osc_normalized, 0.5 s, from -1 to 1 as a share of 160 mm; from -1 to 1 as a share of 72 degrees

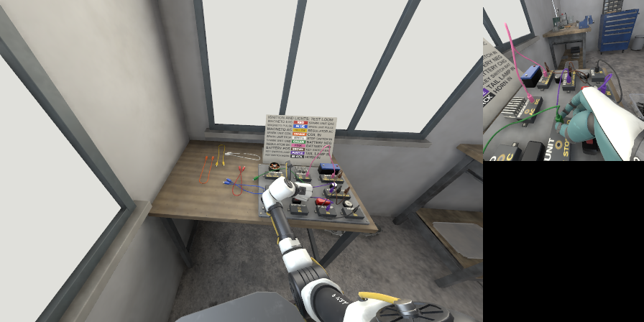R 516 -430 64, 62 -32 -72, -46 -89 0, 0, tips 15 37 124, 16 60 125, 7 45 64, -10 43 57, -22 42 52. Base. Camera 76 -10 667, 74 -20 -64, -25 -97 1

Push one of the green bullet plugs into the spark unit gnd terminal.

[-0.003, 0.004, -0.018, 0.000, 0.000, 0.000, 1.00, 0.001, 0.018, -0.007, 0.001, -0.017, 0.000, 0.001, -0.001, -0.002, 0.001, 0.001, -0.001, 0.000, 0.000, 0.000, 0.000, 0.000, 0.000]
